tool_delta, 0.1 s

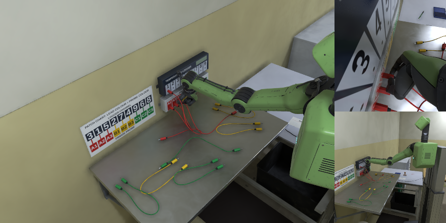R -4 959 1184, -60 80 4, 69 49 53, 1, tips 15 36 106, 18 58 108, 7 46 62, -11 44 55. Base. Camera 1030, -5 65 76, 100 8 0

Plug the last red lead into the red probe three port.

R500501499499501500499t505522485i505480485m500500500r500500500 B500500500
